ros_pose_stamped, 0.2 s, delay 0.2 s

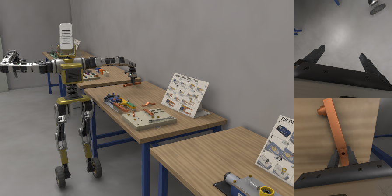R 241 -735 864, 0 0 -100, 99 12 0, 25. L 434 382 1059, 19 -17 -97, -76 60 -26, 110. Base. Camera -2521 578 1664, 84 -45 -30, -48 -88 0
right_pose: {position: {x: 0.2407, y: -0.7353, z: 0.8642}, orientation: {x: 0.662, y: 0.749, z: 0.001, w: 0.001}}
right_gripper: {position: 0.0255}
left_pose: {position: {x: 0.4338, y: 0.3821, z: 1.0593}, orientation: {x: -0.431, y: 0.893, z: -0.120, w: 0.048}}
left_gripper: {position: 0.1100}
base: {forward: 0.0000, left: 0.0000, turn_left: 0.000}

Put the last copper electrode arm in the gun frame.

right_pose: {position: {x: 0.2426, y: -0.7295, z: 0.8772}, orientation: {x: 0.652, y: 0.758, z: 0.000, w: 0.001}}
right_gripper: {position: 0.0005}
